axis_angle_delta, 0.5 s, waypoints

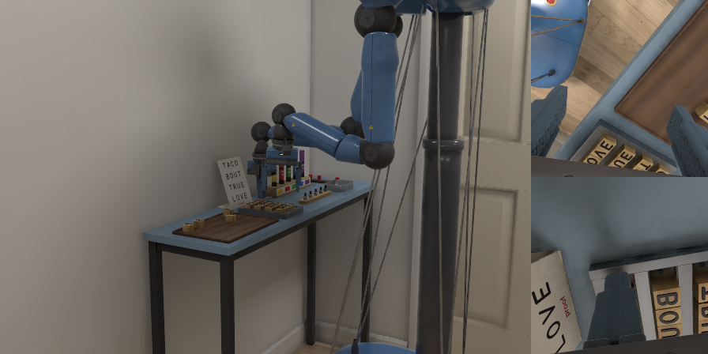R 490 -135 46, 0 0 -100, -96 28 0, 0. L 365 118 130, 5 -1 -100, 98 17 4, 94. Base. Camera -67 2035 531, 24 -95 -18, -97 -24 0

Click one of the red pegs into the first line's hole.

right position: 0.0 0.0 -1.8; gripper: 0.0
left position: 0.0 0.0 0.0
base: 0.0 0.0 0.0
